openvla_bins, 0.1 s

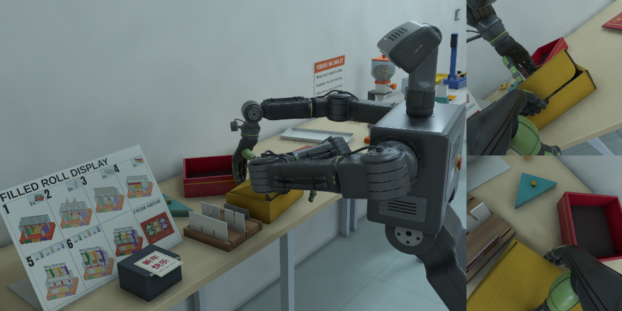R 62 75 1671, 42 90 -6, -71 37 60, 96, tips 15 -8 123, 21 103 125, 4 106 125, -12 107 122, -28 103 103. L 212 122 1603, -8 90 43, 82 31 -49, 70, tips 15 -4 124, 21 -89 126, 4 -88 125, -12 -90 121, -27 -92 108. Base. Camera 740, -5 -94 -34

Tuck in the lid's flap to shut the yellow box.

129 130 128 133 127 134 221 128 128 128 128 128 128 128 128 128 128 128 128 128 128 128 130 129 125 128 128 130 202 128 128 128 128 128 128 128 128 128 128 128 128 128 128 128 128 128 128
